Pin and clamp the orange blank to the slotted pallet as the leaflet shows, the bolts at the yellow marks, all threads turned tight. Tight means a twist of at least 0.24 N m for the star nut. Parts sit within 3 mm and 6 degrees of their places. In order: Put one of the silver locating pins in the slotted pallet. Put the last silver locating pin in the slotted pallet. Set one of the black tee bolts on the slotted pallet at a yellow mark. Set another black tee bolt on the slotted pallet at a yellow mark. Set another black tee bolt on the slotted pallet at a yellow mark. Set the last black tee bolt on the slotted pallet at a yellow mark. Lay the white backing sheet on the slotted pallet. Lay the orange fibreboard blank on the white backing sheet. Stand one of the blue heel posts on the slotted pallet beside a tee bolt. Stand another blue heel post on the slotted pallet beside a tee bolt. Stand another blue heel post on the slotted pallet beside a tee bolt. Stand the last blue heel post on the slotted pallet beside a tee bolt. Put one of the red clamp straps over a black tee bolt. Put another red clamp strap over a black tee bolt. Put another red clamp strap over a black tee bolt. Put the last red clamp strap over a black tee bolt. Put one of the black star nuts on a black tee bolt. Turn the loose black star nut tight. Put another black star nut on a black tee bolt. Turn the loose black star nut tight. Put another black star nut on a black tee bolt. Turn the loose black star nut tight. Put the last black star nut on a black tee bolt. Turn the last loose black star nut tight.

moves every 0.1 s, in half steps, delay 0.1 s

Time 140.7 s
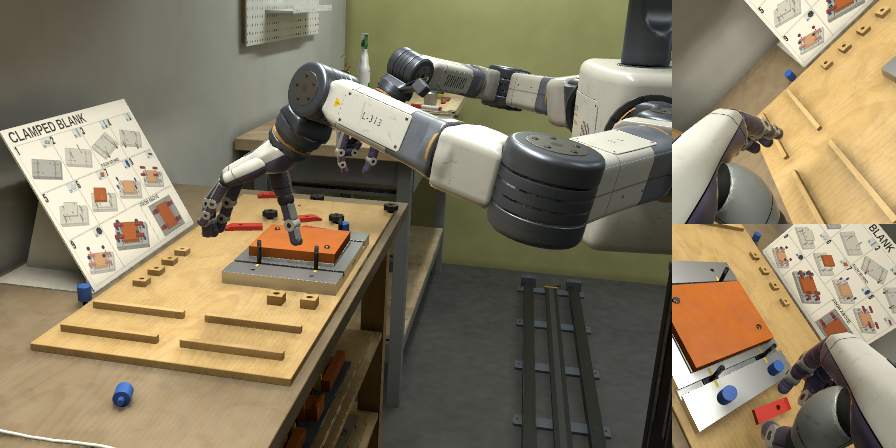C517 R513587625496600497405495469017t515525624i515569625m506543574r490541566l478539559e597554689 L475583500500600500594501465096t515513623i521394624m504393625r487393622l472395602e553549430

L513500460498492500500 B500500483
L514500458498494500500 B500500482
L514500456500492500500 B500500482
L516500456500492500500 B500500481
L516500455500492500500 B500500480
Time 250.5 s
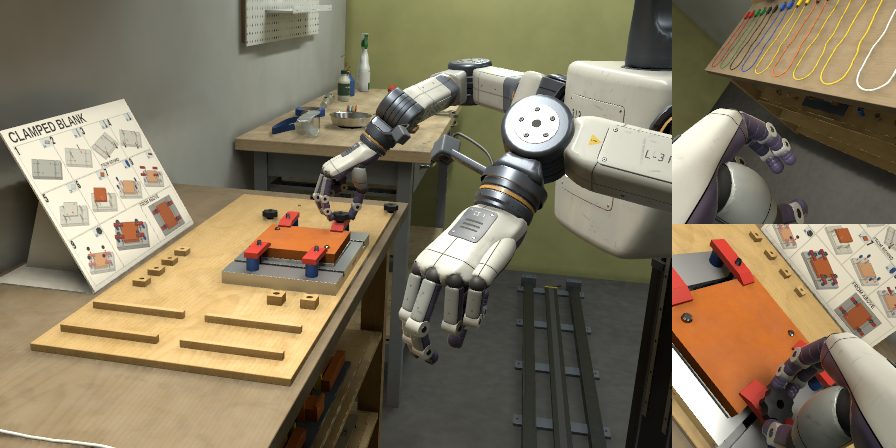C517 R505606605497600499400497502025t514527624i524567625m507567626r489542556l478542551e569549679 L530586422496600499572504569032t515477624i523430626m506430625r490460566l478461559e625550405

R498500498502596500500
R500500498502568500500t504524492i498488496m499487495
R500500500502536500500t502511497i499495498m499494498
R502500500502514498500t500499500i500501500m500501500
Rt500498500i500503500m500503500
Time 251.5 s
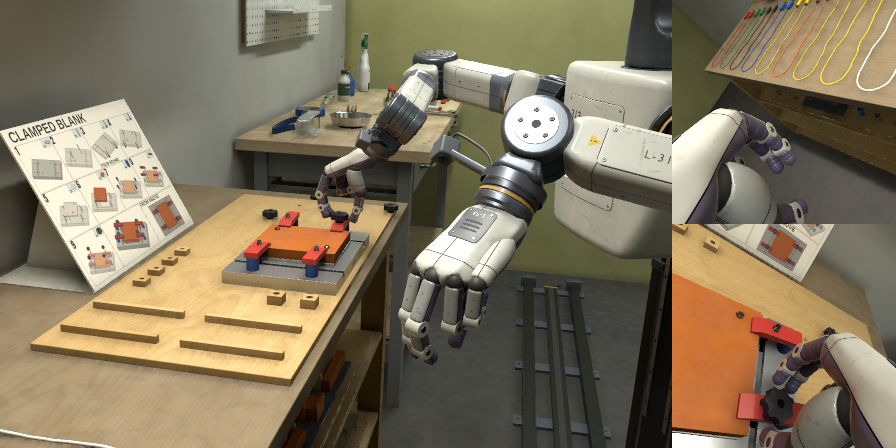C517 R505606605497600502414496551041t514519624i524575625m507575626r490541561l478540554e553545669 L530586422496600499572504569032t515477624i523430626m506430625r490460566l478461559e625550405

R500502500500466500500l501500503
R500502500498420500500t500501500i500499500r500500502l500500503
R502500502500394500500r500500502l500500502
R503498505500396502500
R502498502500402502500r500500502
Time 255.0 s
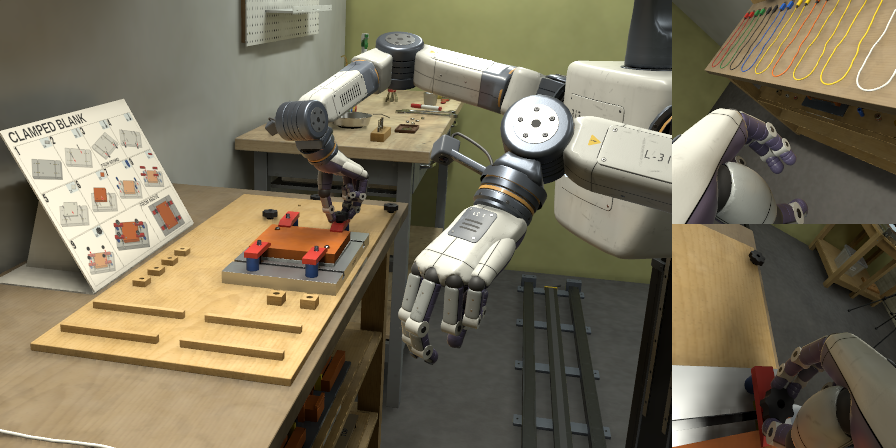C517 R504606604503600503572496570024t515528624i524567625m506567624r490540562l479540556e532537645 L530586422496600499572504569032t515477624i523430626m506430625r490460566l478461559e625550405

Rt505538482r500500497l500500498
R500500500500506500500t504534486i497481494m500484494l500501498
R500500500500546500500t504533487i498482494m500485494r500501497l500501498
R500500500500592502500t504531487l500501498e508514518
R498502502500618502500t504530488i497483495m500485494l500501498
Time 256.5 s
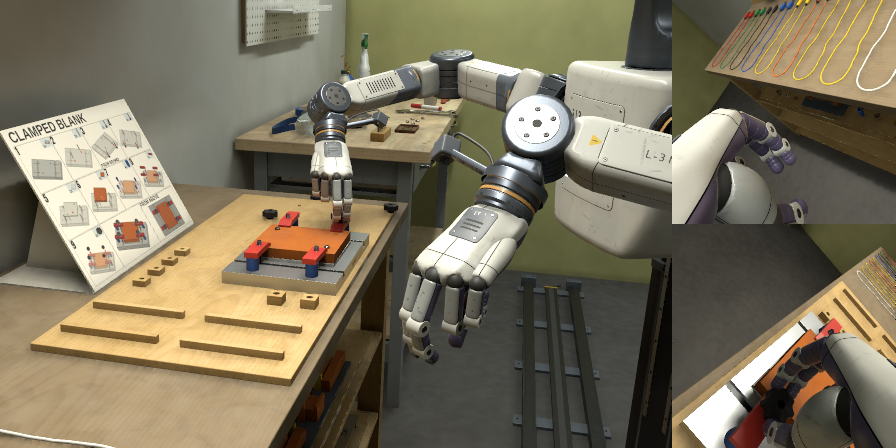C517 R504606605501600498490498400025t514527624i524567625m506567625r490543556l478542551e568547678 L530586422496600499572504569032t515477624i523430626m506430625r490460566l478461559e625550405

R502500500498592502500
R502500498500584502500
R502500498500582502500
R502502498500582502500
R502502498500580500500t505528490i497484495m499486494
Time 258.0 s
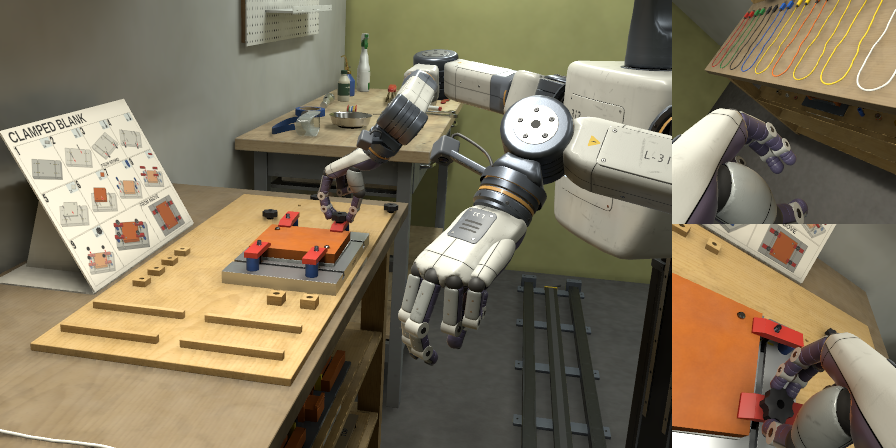C517 R505606605497600502414496551028t514525624i524568625m506568625r490543556l478542551e553545669 L530586422496600499572504569032t515477624i523430626m506430625r490460566l478461559e625550405

Rt501496500i500505500m500504500
Rt501493500i500507500m500507500r500498503l501498502
Rt500495500i500505500m500505500r500497504l500499503
Rt500497500i500501500m500502500r500498506l501498506
R500502502500496500500l500499503
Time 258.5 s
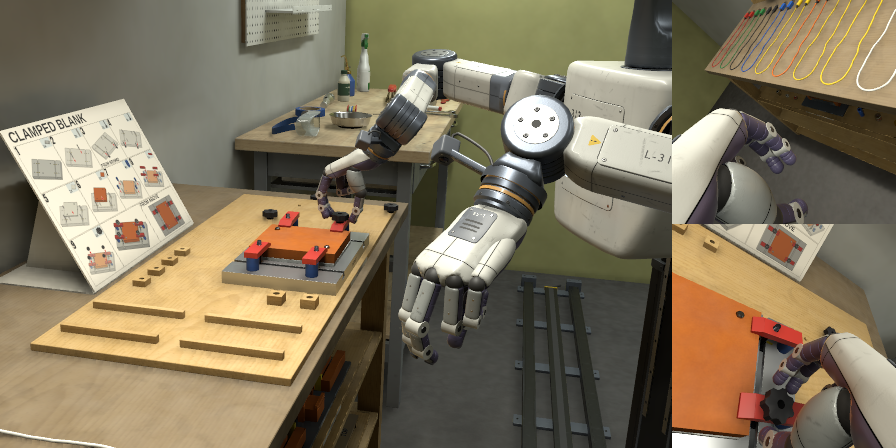C517 R505606605497600502414496551040t515519624i524575625m506574625r490540561l479540555e553545669 L530586422496600499572504569032t515477624i523430626m506430625r490460566l478461559e625550405

R500502500500460500500r500500503
R502502500498414500500r500500502l500499503
R503498503498392500500t500501500r500500502l501499503
R501496504500394502500r500500502
R500498502500402502500r500500502l500500502
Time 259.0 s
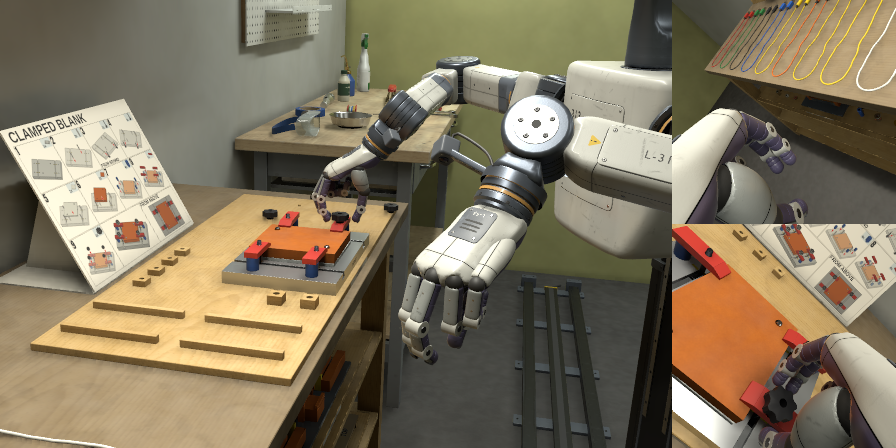C517 R505606605498600500401498489039t515520624i524574625m506574625r490540564l479539558e572550680 L530586422496600499572504569032t515477624i523430626m506430625r490460566l478461559e625550405

R498500500498410502500r500500502
R498500502498416502500
R497498503498418502500
R497498503498418502500
R496498501498418500500
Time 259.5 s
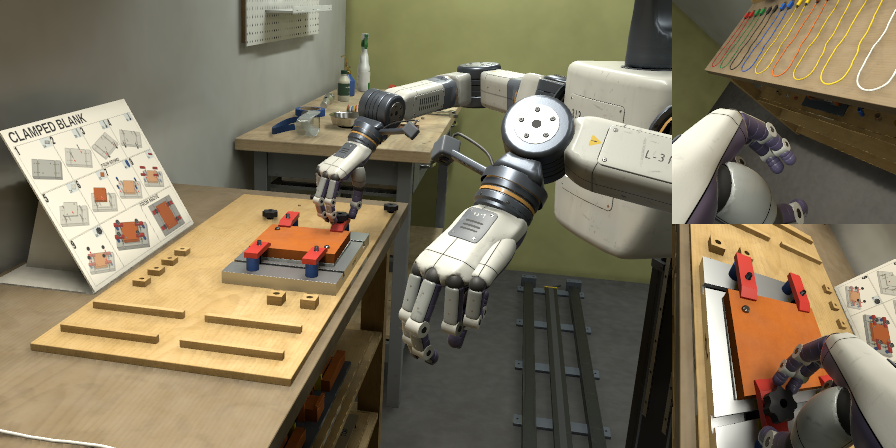C517 R505606605498600498435497424039t515520624i524574625m506574625r490540566l478539560e579552682 L530586422496600499572504569032t515477624i523430626m506430625r490460566l478461559e625550405

R496500499498416500500
R498500500500408500500e444486477
R498500500500400500500
R498500500500392500500e414480456
R498500498498382500500
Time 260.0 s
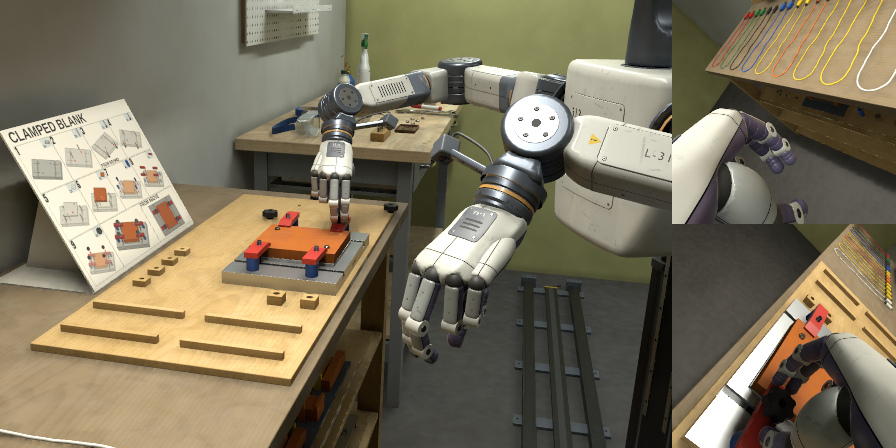C517 R504606605501600497511497401039t515520624i524574625m506574625r490540566l478539560e564548676 L530586422496600499572504569032t515477624i523430626m506430625r490460566l478461559e625550405

R497498497500376500500
R498500498500374500500e400488424
R498500498502374500500
R498500498502374500500e422486421
R500502498504372499500
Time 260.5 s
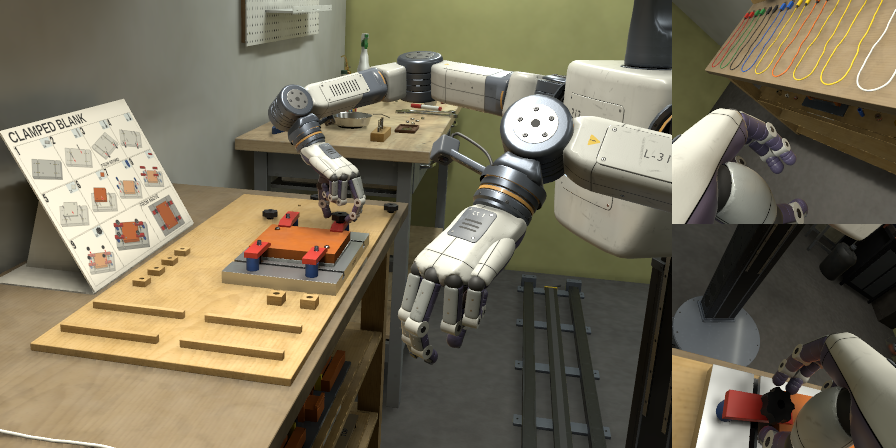C517 R504606605503600498597497475039t515520624i524574625m506574625r490540566l478539560e541546659 L530586422496600499572504569032t515477624i523430626m506430625r490460566l478461559e625550405

R500500500504372501500e446490432
R500500498504374501500e460472442
R500500498502374500500e473446449
R500500500502394500500
R500500500502426500500i500499500e494472482
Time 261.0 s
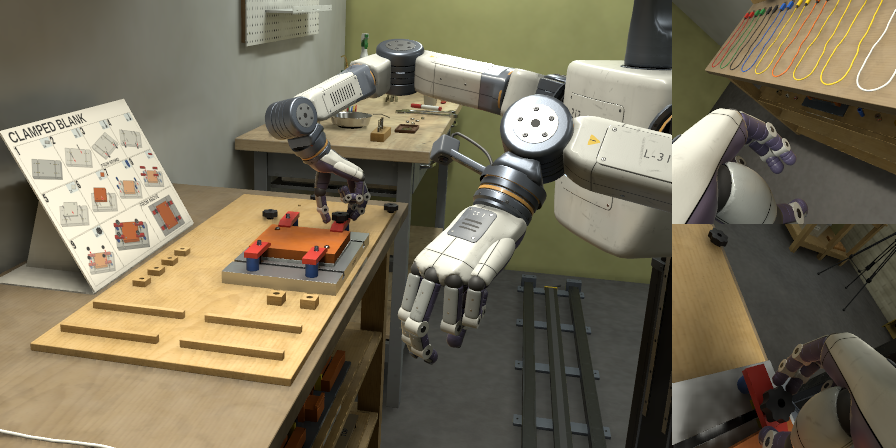C517 R504606604503600501577497564039t515520624i524574625m506574625r490540566l478539560e532538646 L530586422496600499572504569032t515477624i523430626m506430625r490460566l478461559e625550405

R500500500502462500500t500511500i500488500m500489500
hold
Rt500511500i500492500m500489500
R500500500t501508498i499495498m500497498l501500499
Rt503525492i497487496m500490495r500500497l501500498
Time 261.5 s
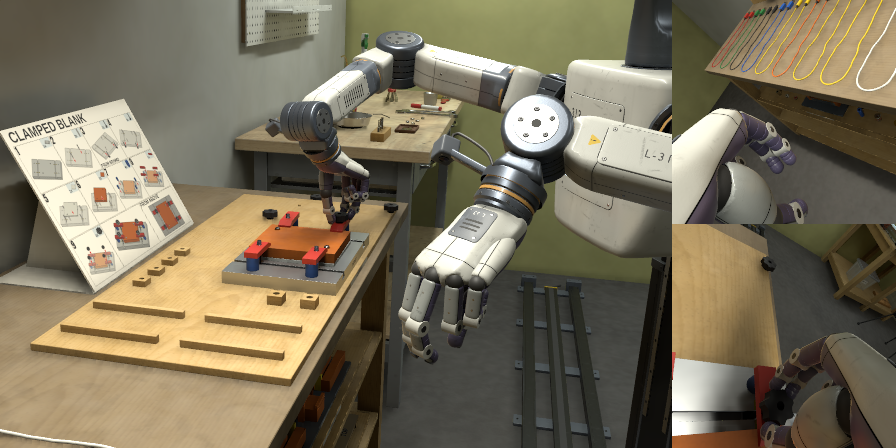C517 R504606604503600503565496576028t515524625i525567626m506567626r490540566l479539560e532536645 L530586422496600499572504569032t515477624i523430626m506430625r490460566l478461559e625550405

Rt505539483i496480492m499483491l501500497
Rt505541480i496478491m499481491
Rt505541481i497475491m499480491r500500497l501500497
Rt503533486i498478493m500483493
Rt503529489i498481494m500485494r500500497l501500498
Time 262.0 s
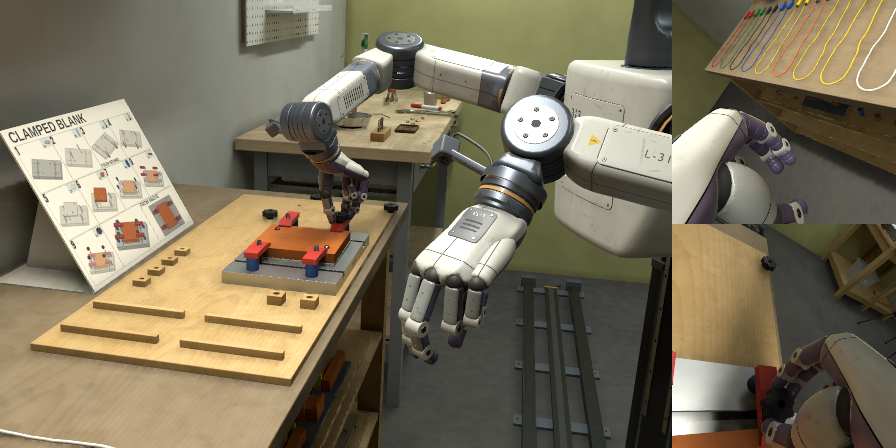C517 R504606604503600503565496576025t515527624i525567626m507567625r490540562l480539556e532536645 L530586422496600499572504569032t515477624i523430626m506430625r490460566l478461559e625550405

Rr500500497l500500498
Rl500500498
R500500500500508500500r500500497l500500498
R500500500500548500500
R500500500500588500500e507512514
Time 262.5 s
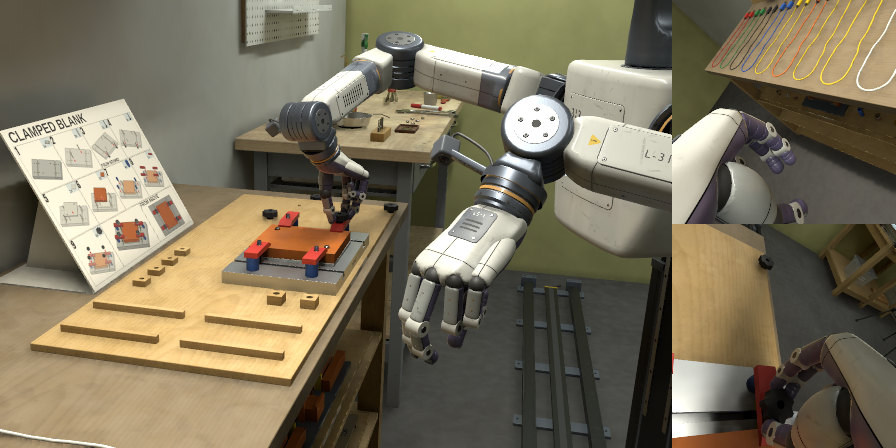C517 R504606604503600502574496567025t515526624i524567626m507567625r491540558l479539553e532537645 L530586422496600499572504569032t515477624i523430626m506430625r490460566l478461559e625550405

R500500502500610500500r499501499l500501499
R500500502500612500500e524512538
R500500502500614500500t504532488i497481494
R500500502500612500500t505536485i497479493m498482493r500501499l500501499e542510557
R502500502498614500500t505539482i497477491m498481491
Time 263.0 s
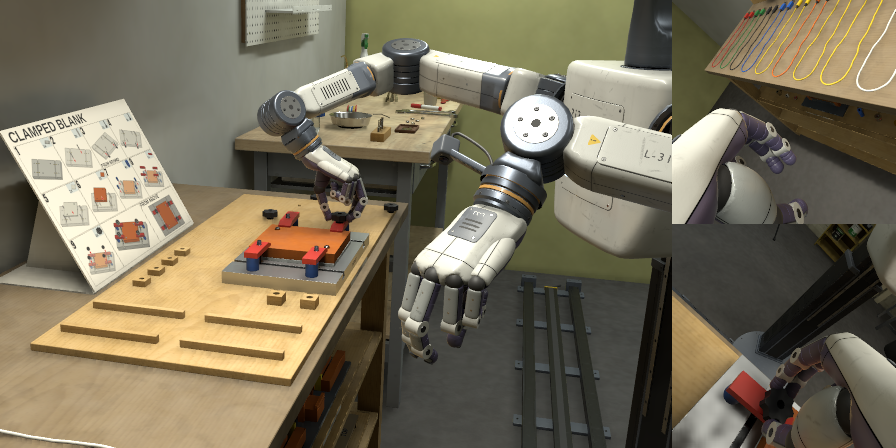C517 R504606604503600500594497467025t515527624i524567626m506566625r490541557l479541551e538540655 L530586422496600499572504569032t515477624i523430626m506430625r490460566l478461559e625550405

R502500502498614500500t506541481i496476491m499480491r500501499l500501499e568510573
R502500502500614500500r500502499
R502500500500612500500i496476491l500501500
R500500500500612502500e591518568
R502500502500612502500
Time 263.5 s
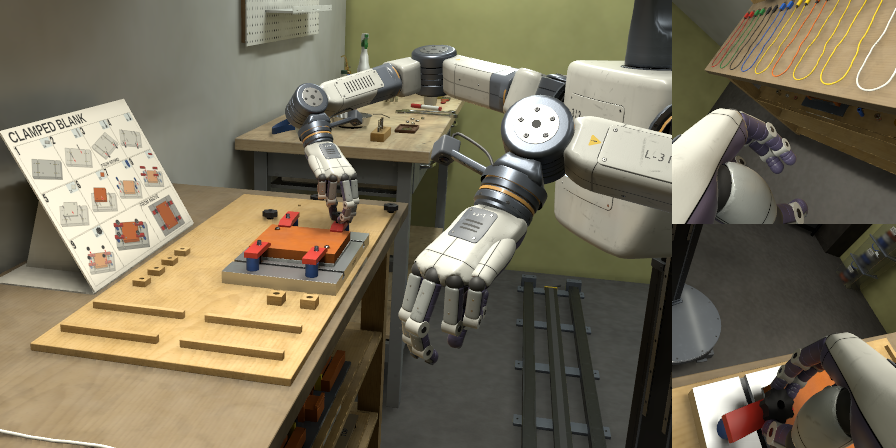C517 R504606605502600498533497406025t514526624i524566626m507566625r490543556l478542551e557544672 L530586422496600499572504569032t515477624i523430626m506430625r490460566l478461559e625550405

R502500502500610502500
R502500502498606502500
R502500500498596502500
R502500500500588502500
R500500500500574500500t511541480m497479490
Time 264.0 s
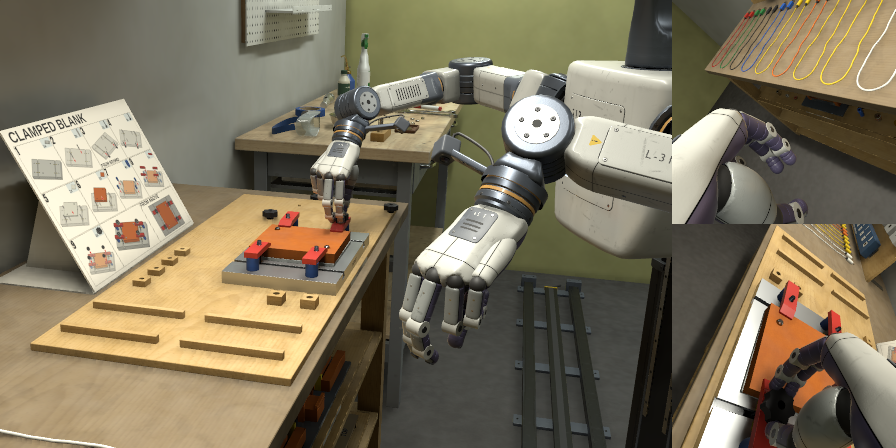C517 R504606605499600497448497414024t511527624i525566626m508567625r490543556l478542551e576550682 L530586422496600499572504569032t515477624i523430626m506430625r490460566l478461559e625550405

R500500502500548500500
hold
R498498500
Rt513540481m502481492
hold
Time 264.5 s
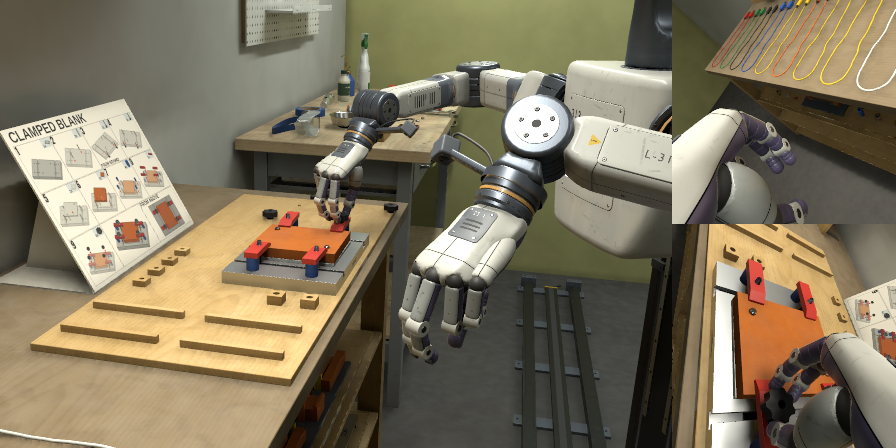C517 R504606605498600498432497427023t511527624i526566626m505565625r490543556l478542551e579551682 L530586422496600499572504569032t515477624i523430626m506430625r490460566l478461559e625550405

R500500500500520500500
R502500498500550500500t513540481
R502500498500572500500t513539482m499482492
R500500498500564502500t514538483i495478492
R498500500500536502500
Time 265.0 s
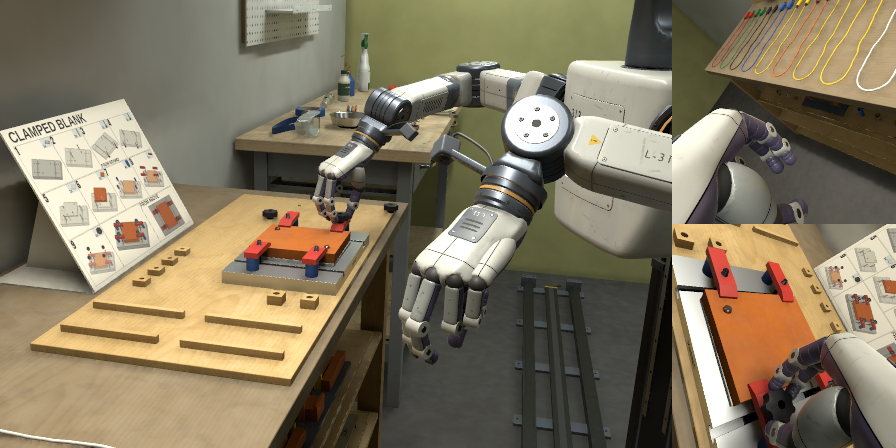C517 R504606605497600498410496457023t512527624i526565626m505566625r490543556l478542551e578551682 L530586422496600499572504569032t515477624i523430626m506430625r490460566l478461559e625550405

R498500500500514500500
Rt512537483i495480492m501483492
hold
Rt510530489i495483494m500486494
Rt504512497i498494498m499494498
Rt500499500i500501500m499501500
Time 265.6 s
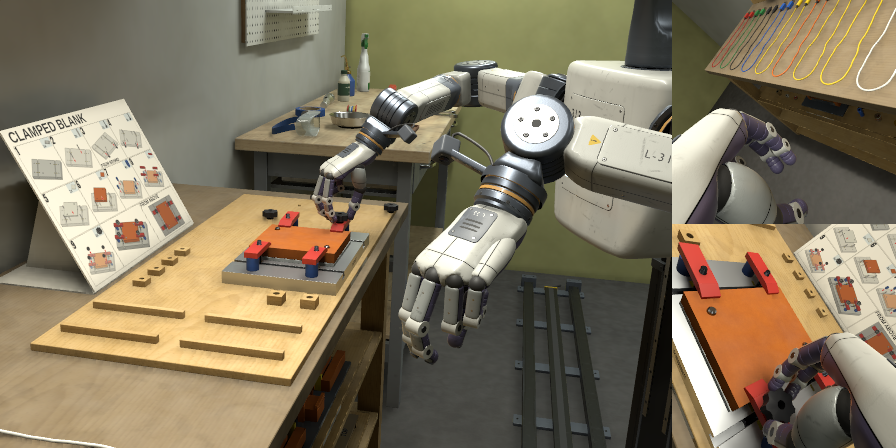C517 R504606605497600499407496462024t513526624i526565626m505566625r490543556l478542551e577551682 L530586422496600499572504569032t515477624i523430626m506430625r490460566l478461559e625550405

Rt500497500i501503500m499503500
R500500502t500496500i500505500m499505500
Rt502493500i500509500m500509500r500499502l500500502
Ri498507500m501505500r500498506l501498505
Rt502497500i498504500m502502500r500498504l500498503
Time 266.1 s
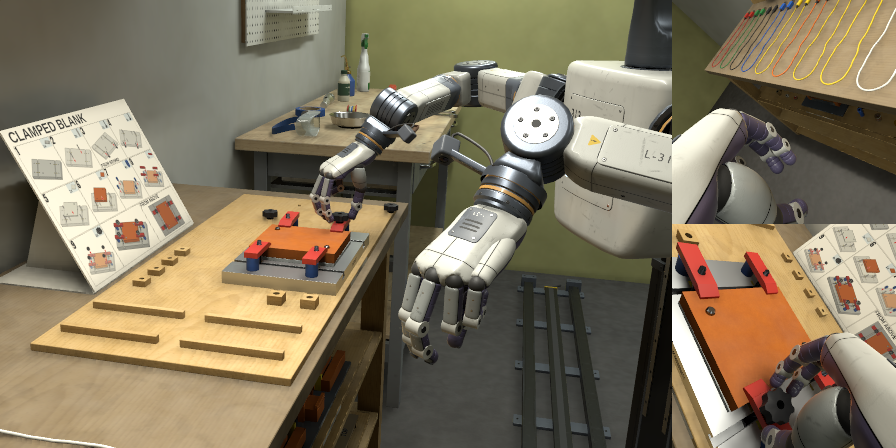C517 R504606605497600499407496463041t514518624i525574626m505575625r490541560l478541554e577551682 L530586422496600499572504569032t515477624i523430626m506430625r490460566l478461559e625550405

R500500500500496500500t501500500i498500500r500497504l501498505
R502500500500472500500t500502500r500498503l500499504
R502502500500444498500
R500500502500426500500t500501500r500500502
R498500502500420500500r500500502l501500501
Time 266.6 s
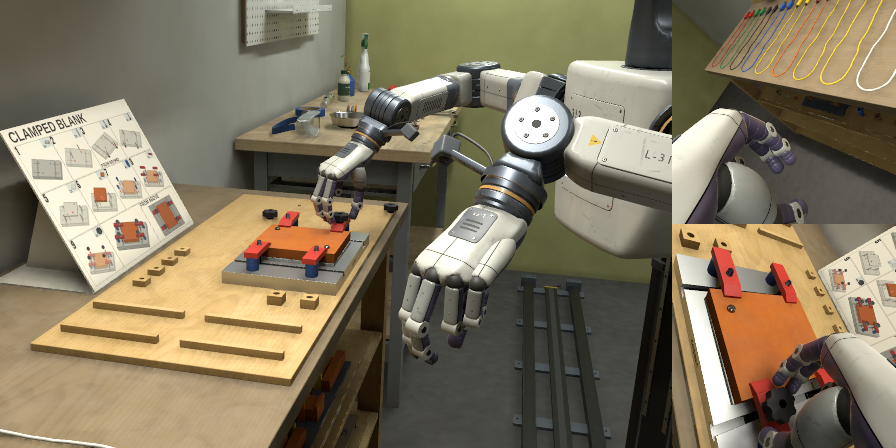C517 R505606605498600498424497435039t515520624i524574626m506574625r490539563l478539558e579551682 L530586422496600499572504569032t515477624i523430626m506430625r490460566l478461559e625550405

R498500502500418500500
R498500500498416500500r500501501
R498498500498412502500r500501501e449478480 Le500502500
R498500500498410502500
R498498500500426500500
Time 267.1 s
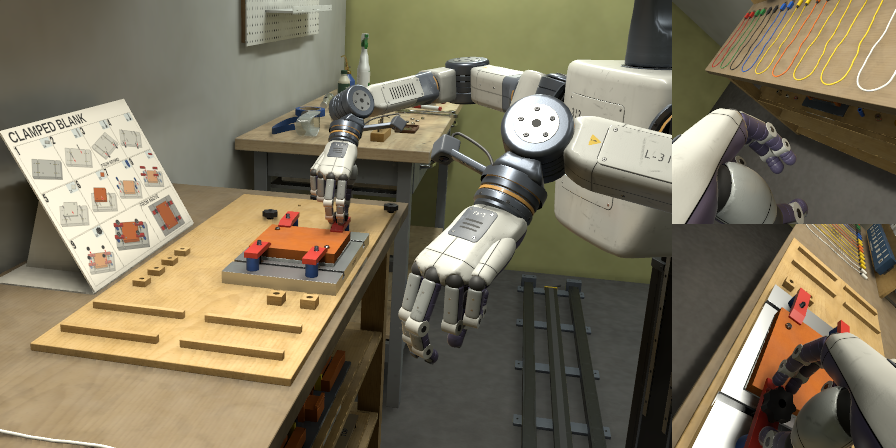C517 R504606605499600497488496401039t515520624i524574626m506574625r490540565l479539559e569548679 L530586422496600499572504569032t515477624i523430626m506430625r490460566l478461559e625550405

R500500498500450500500t500505500i500493500m500494500
R500500500500476500500t500512500i500487500m500488500
R500500500m500488500
Rt500504500i499498499m500499499
Rt502515496i498492497m500494497r500500499l500500499
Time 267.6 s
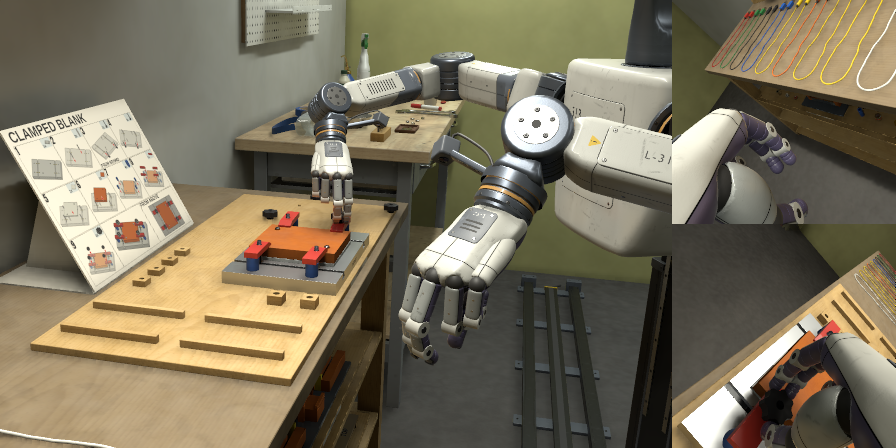C517 R504606605500600496510496401028t515524625i525567627m506567627r490540565l479539559e564547676 L530586422496600499572504569032t515477624i523430626m506430625r490460566l478461559e625550405

Rt503531488i497484494m499486493r500500497l500500498
Rt505541480i497477491m499479490l500500497
Rt505539481r500500497
Rt505540481i496475491m499478490r500500497l501501498
R502498500500498500500l501501498
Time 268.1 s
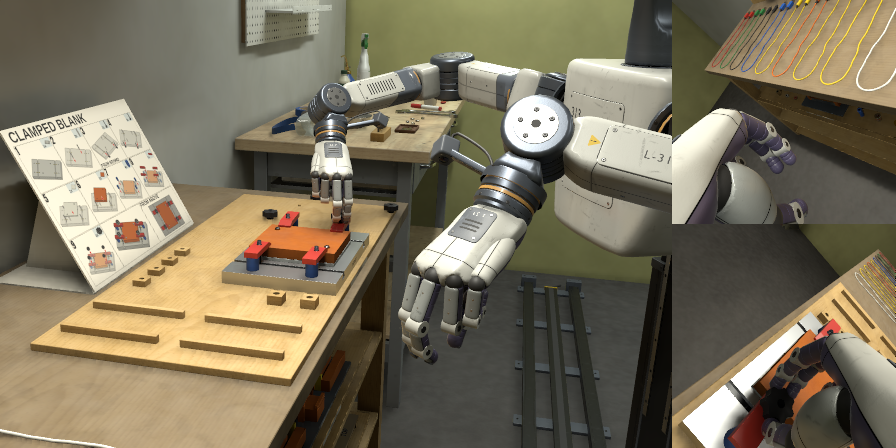C517 R504606605500600496510496401025t516527624i525567625m506567625r491540562l479539556e564547676 L529586422496600499572504569032t515477624i523430626m506430625r490460566l478461559e625550405

Rr500500497l501501498
R500500500
R500500500500524500500t504540481m501480491r500501497l500500498
R500500500500564500500
R500500500500574500500l500500498
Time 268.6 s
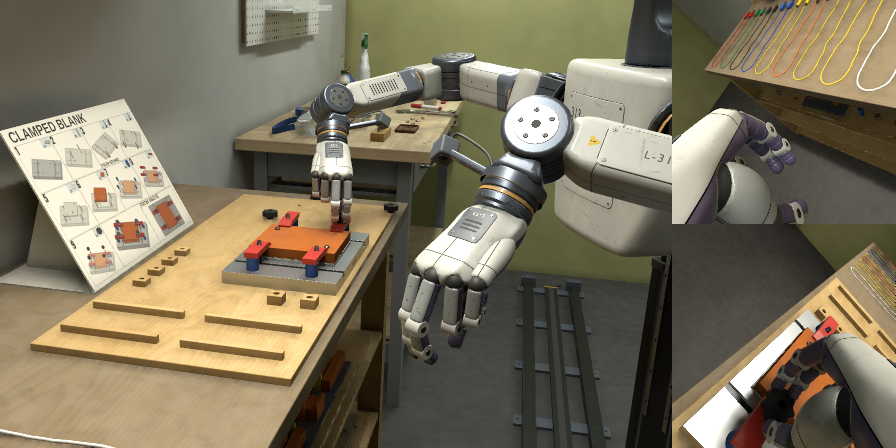C517 R504606605500600497492497400024t512527624i524566626m504566625r491541558l479540553e568548678 L529586422496600499572504569032t515477624i523430626m506430625r490460566l478461559e625550405

R500498502498544502500
Rt512540481m501478490r499501499l500501499
Rt515539482i497479492
hold
Rt515538483m501479491r500501499l500501499
R496500501502502500500
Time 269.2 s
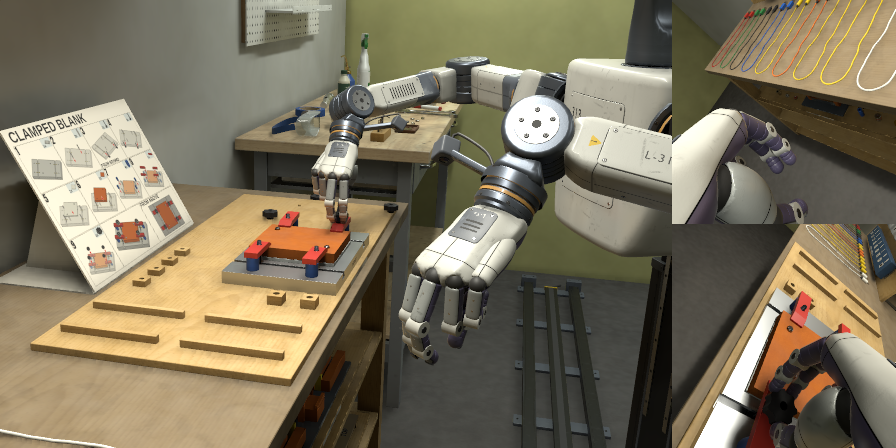C517 R505606605499600496473496404023t508528623i525564625m505567625r490542557l479541552e573549680 L530586422496600499572504569032t515477624i523430626m506430625r490460566l478461559e625550405

Rt515537483r500501499
Rt515537484i495480492m498480491
Rt515536484
R498500502500512500500t515536484
R498500502500530500500t516536484
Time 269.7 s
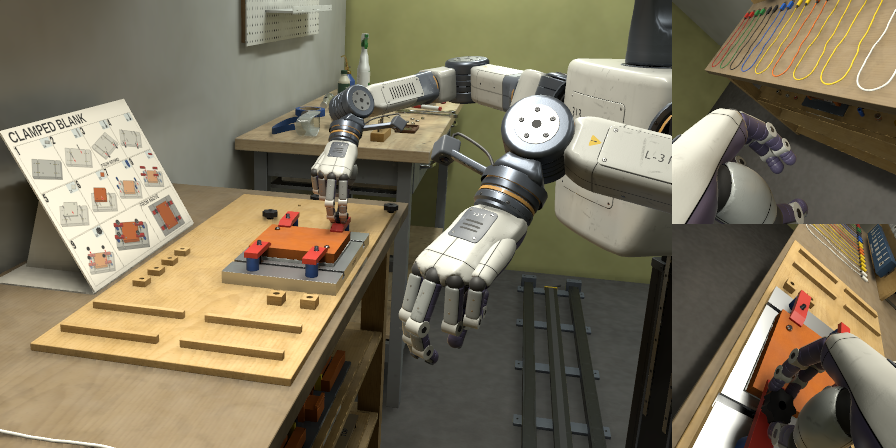C517 R505606605499600497473496404023t510527624i525564625m505567625r490542556l478542551e573549680 L530586422496600499572504569032t515477624i523430626m506430625r490460566l478461559e625550405

R498498502500534502500
R498498502500522502500t515538483i495479492
hold
hold
hold
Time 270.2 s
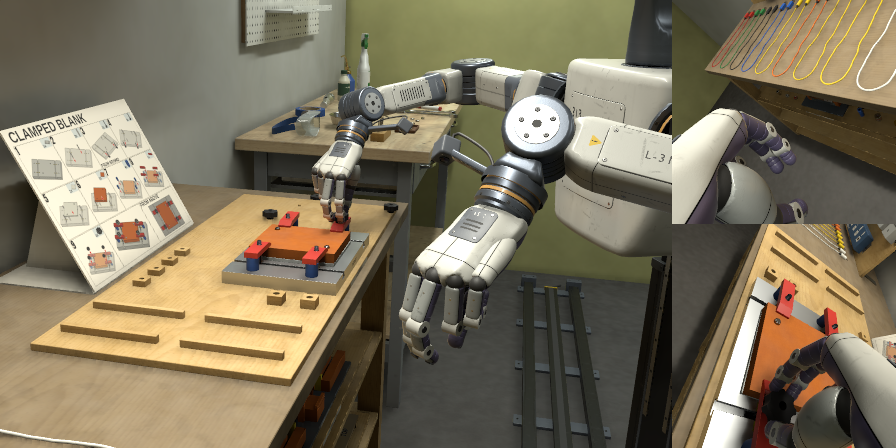C517 R505606605498600497457496410024t513527624i524565626m504566625r490542556l478542551e576550681 L530586422496600499572504569032t515477624i523430626m506430625r490460566l478461559e625550405

R498500502500522500500
R498500502500538500500
R498500502500532500500t513539482m501480491
hold
hold
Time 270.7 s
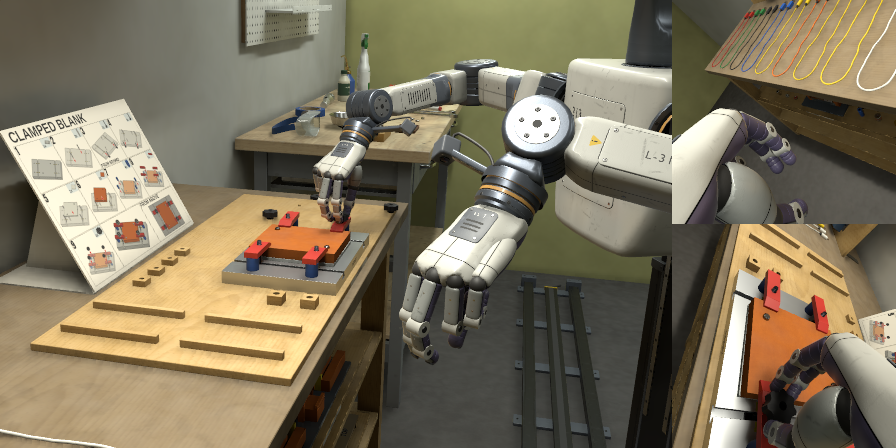C517 R505606605498600497442496418024t513527624i524565626m505567625r490542556l478542551e578550682 L530586422496600499572504569032t515477624i523430626m506430625r490460566l478461559e625550405

hold
hold
R498500502500522500500
R498500502500538500500
R498500502500532502500
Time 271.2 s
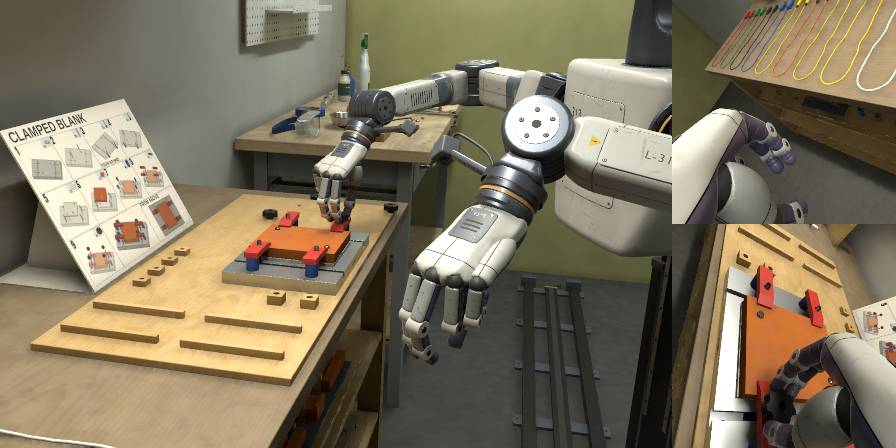C517 R505606605498600497433496426024t513527624i524565626m506567625r490542556l478542551e579551682 L530586422496600499572504569032t515477624i523430626m506430625r490460566l478461559e625550405

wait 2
Rt515539482
hold
Rt509521494i498489497m499489496
Rt499500500i500499500m500499500
Rt500498500i500502500m500502500
Rt501496500i499504500m500504500
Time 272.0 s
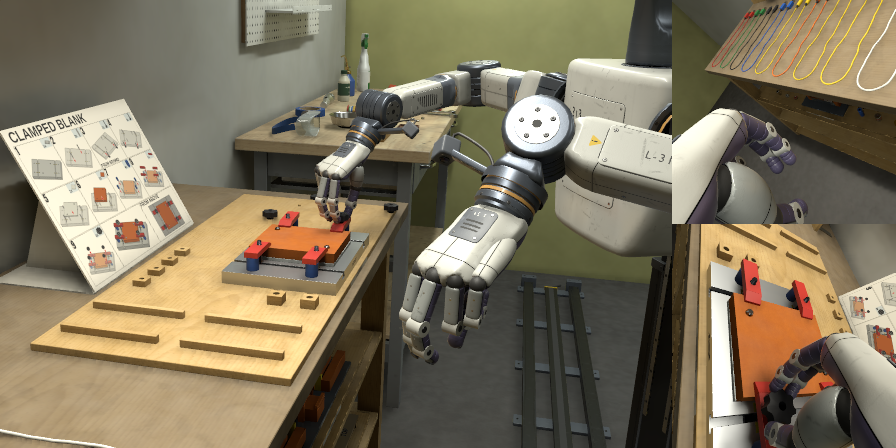C517 R504606605497600497429496430027t511525624i525566626m506568626r490542556l478542551e579551682 L530586422496600499572504569032t515477624i523430626m506430625r490460566l478461559e625550405

Rt502492499i499509499m500509499r500499502l500499501
Rt503493500i499508499m500507500r500498506l501497503
Rt503497500i500505500m500503500r500499505l500499504
Ri500501500m500499500r500499503l500499503
Rt501502500r500500502l500499505
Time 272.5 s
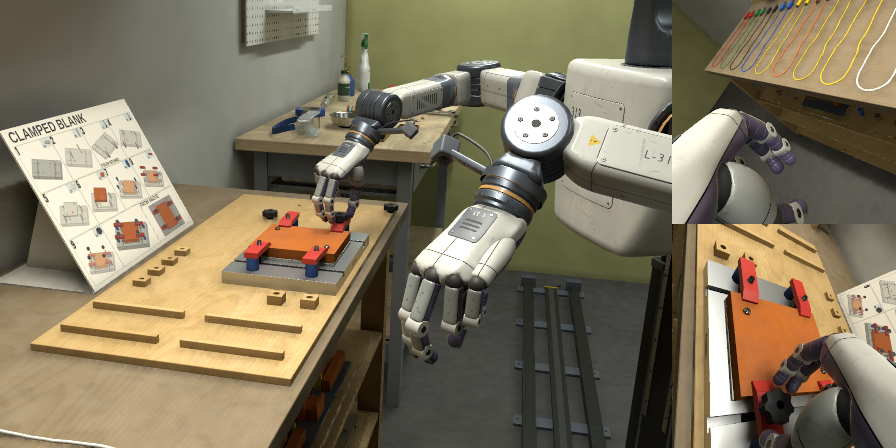C517 R504606605497600497428496430042t514518624i524575625m506575625r490541561l478540554e579551682 L530586422496600499572504569032t515477624i523430626m506430625r490460566l478461559e625550405

Ri500499500r500500502
Rr500500502l501499504
Rr500500502
Rr500500502
R500498500t500497500i500503500m500503500r500500502
R500488500r500500502
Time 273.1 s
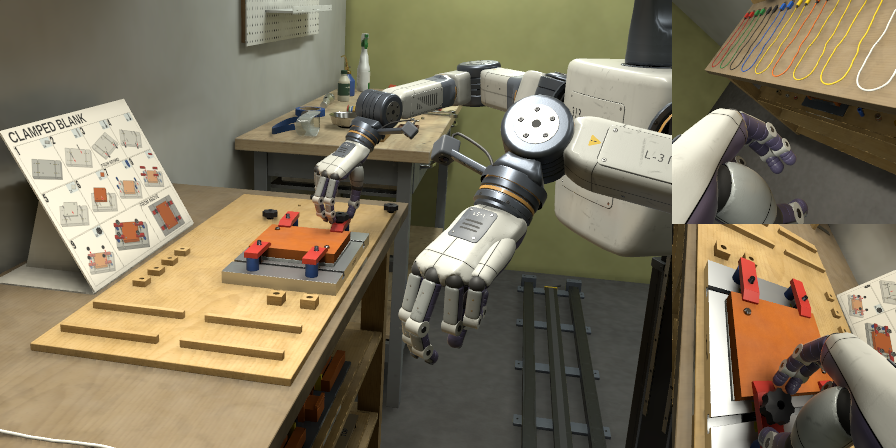C517 R504606605497600497428496430040t515519624i524574625m506574625r490541564l479539559e579551682 L530586422496600499572504569032t515477624i523430626m506430625r490460566l478461559e625550405

R500476502
R494466509500504498500
R485462519500508498500
R471474538500514500500
R454490559500520500500
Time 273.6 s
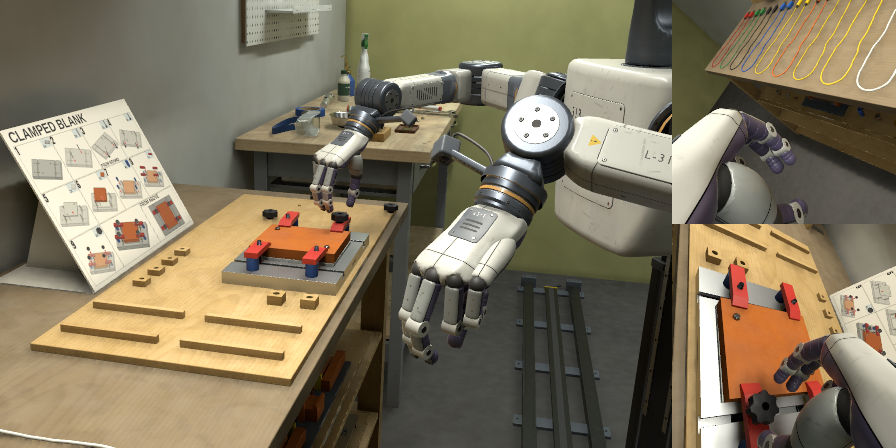C517 R502599607497600497426496433045t515516624i524577625m506577625r490541566l479539559e580551683 L530586422496600499572504569032t515477624i523430626m506430625r490460566l478461559e625550405

R438500582500528500500
R427504596500534500500
R424502602500536500500
R424502602502536500500
R424502600502536500500
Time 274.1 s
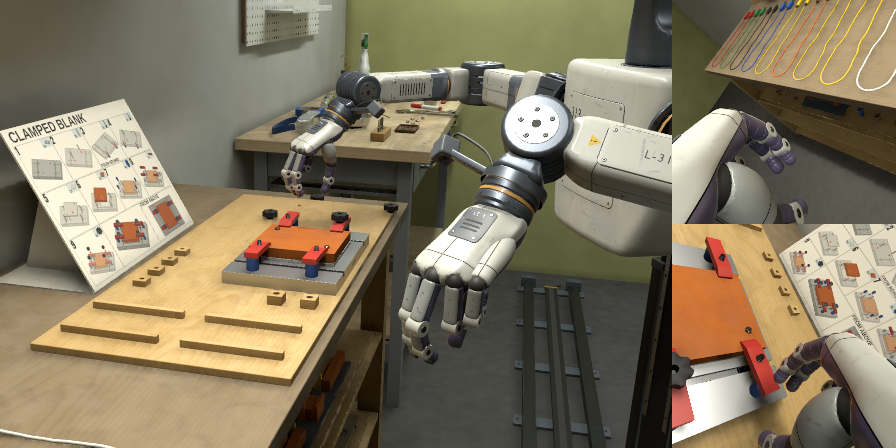C517 R486599630497600498411496455045t515516624i524577625m506577625r490541566l479539559e580550683 L530586422496600499572504569032t515477624i523430626m506430625r490460566l478461559e625550405

R424502600502536500500
R430500591500532500500
R442502577500528500500
R459514552502520502500
R474528533502512502500
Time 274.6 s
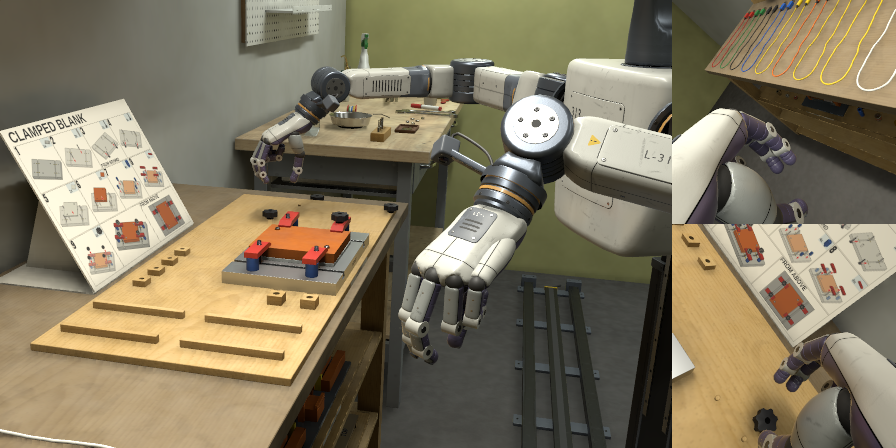C517 R469600653497600498402497481045t515516624i524577625m506577625r490541566l479539559e573549680 L529586422496600499572504569032t515477624i523430626m506430625r490460566l478461559e625550405

R488534516502506500500e491494496 Le500502500
R497530505
R498518500
hold
R500500500
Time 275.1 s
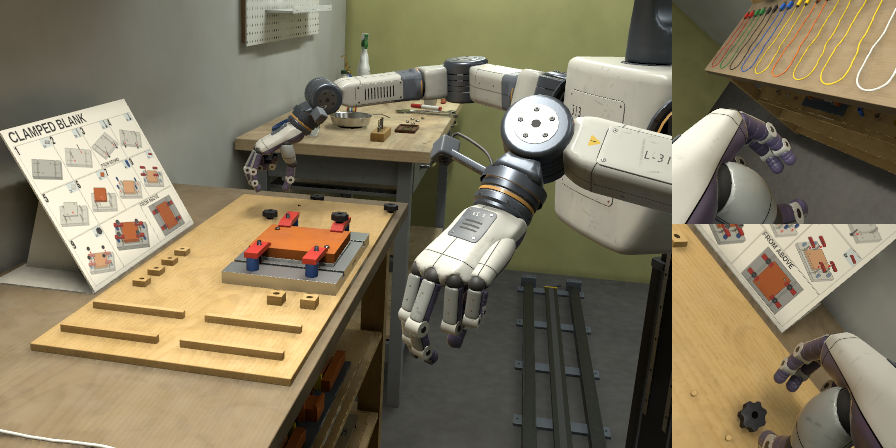C517 R467606655497600500401497485046t515516624i524577625m506577625r490541566l479539559e571549680 L530586422496600499572504569032t515477624i523430626m506430625r490460566l478461559e625550405

hold
hold
R500508500500498500500
R500518500500496500500
R500532500500494500500
R500542500500492500500
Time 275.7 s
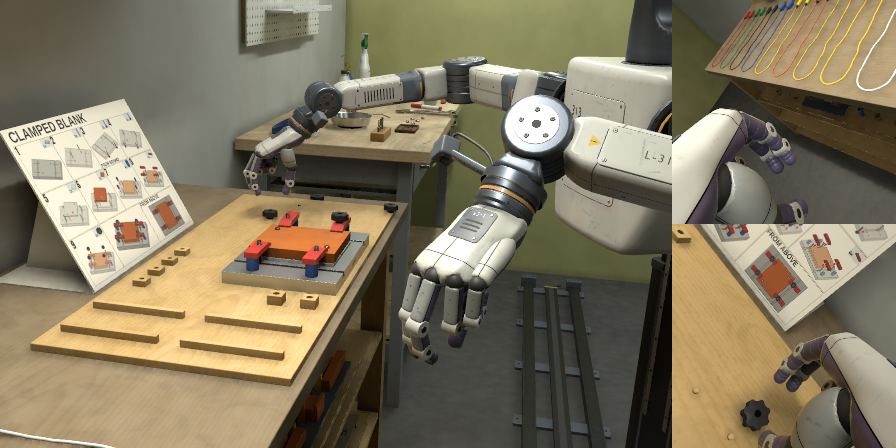C517 R467609656497600500402497483046t515516624i524577625m506577625r490541566l479539559e571549680 L530586422496600499572504569032t515477624i523430626m506430625r490460566l478461559e625550405

R500546500
R498546500500496500500
R498536500
R500526500
R500512500
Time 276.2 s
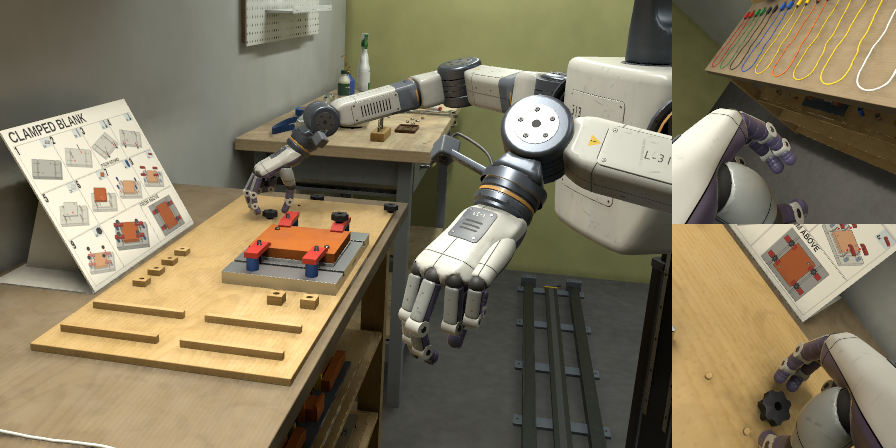C517 R467619656497600500402497479046t515516624i524577625m506577625r490541566l479539559e569550679 L529586422496600499572504569032t515477624i523430626m506430625r490460566l478461559e625550405

R500504500
hold
Rt500506500i500494500m500494500
Rt500512500i500488500m500488500
Rt500504500i500498500m500498500
Rt501517497i499493499m500493498r500500498l500501499
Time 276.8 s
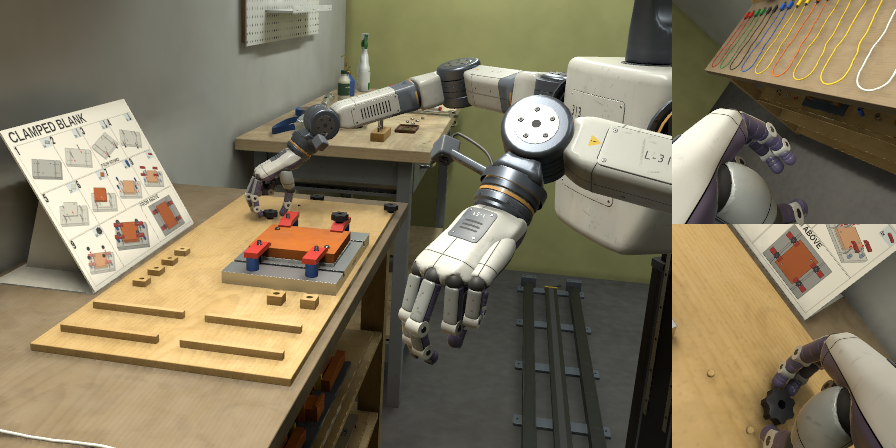C517 R467620656497600499402497479030t515524624i524569626m506569626r490541566l479539559e569550679 L530586422496600499572504569032t515477624i523430626m506430625r490460566l478461559e625550405

Rt503530489i498486495m499487494r500500497l500500497
Rt505541482i498478493m499479491l501500497
Rt504537483r500500497l501500497
Ri497479493m499480492r500500497l501501497
Ri496479493
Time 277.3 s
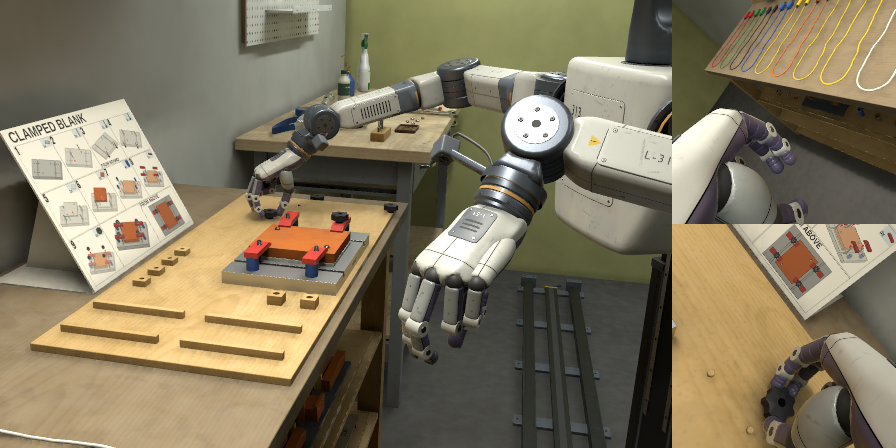C517 R467620656497600499402497479024t515529623i525568625m506569624r490541562l479539555e569550679 L530586422496600499572504569032t515477624i523430626m506430625r490460566l478461559e625550405

Rt505535484i496480493r500500497l500500498
Rt505533486i497482494m501483493l500500498
Rt504530488i498483495m501485494r500501497l500500498
R500494500t503527490i499485496m501487496l500501498
R500482500t502526490
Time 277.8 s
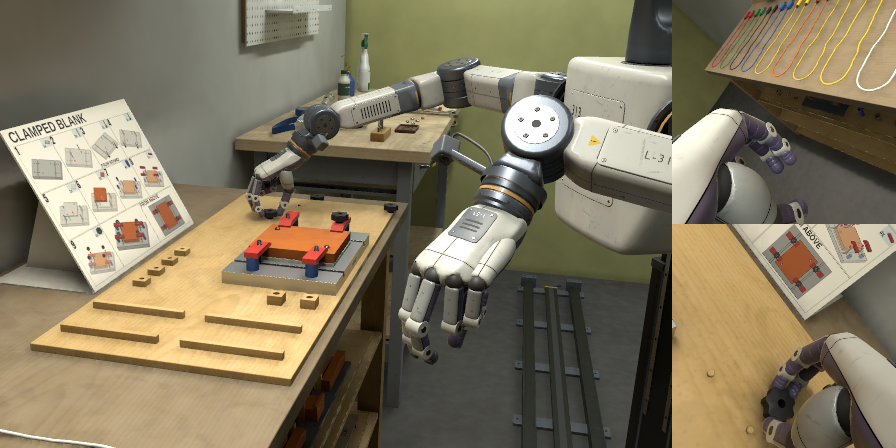C517 R467620656497600499402497479025t516528624i524568625m506568624r491541558l479540552e569550679 L530586422496600499572504569032t515477624i523430626m506430625r490460566l478461559e625550405

R500458500t502525491i498486496m500488496r499501498l500501499
R500430500t501523492i498487496l500501499
R501416494500494500500t501522493i498487497m500488496r499501499
R500420482500486500500i498488497r500501499
R501442459498470500500l500501500
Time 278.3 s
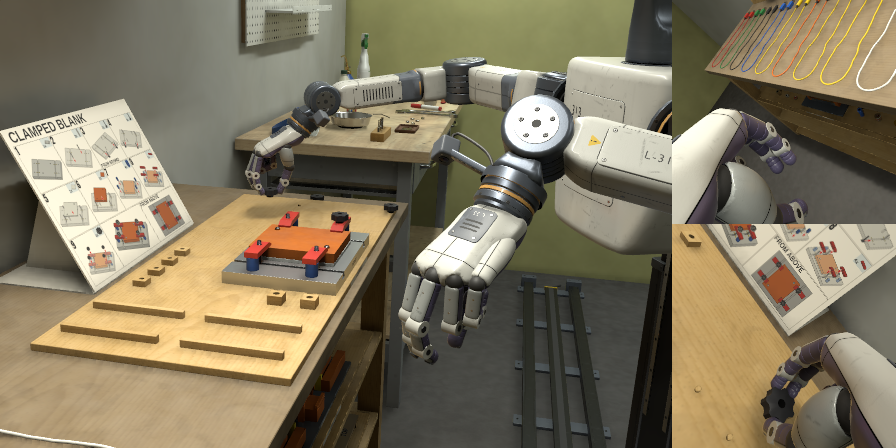C517 R467603654497600499403496475025t514528624i524568625m506568625r490542556l478541551e571549680 L530586422496600499572504569032t515477624i523430626m506430625r490460566l478461559e625550405

R501466433498448500500
R502482410500428500500
R502488390500412500500t503524492e440482468 Le500500498
R503488380498404498500e426482456
R502484375498400500500t503525491i498487496m500488495e412486443
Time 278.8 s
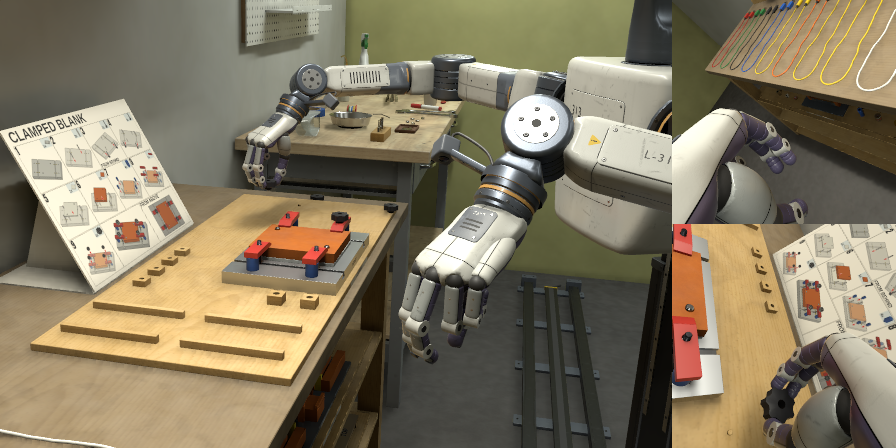C517 R467597631498600497436497423025t515528624i524568625m506568625r490543556l478542551e559546674 L530586422496600499572504569032t515477624i523430626m506430625r490460566l478461559e625551405

R504488374498400498500e405494429
R504488374498400498500e397492411
R504488372498398498500t503527490m500487495e395496392 Le502498498
R503486371500400500500t503528490i498486496e397498376
R504488374500402500500e406500362
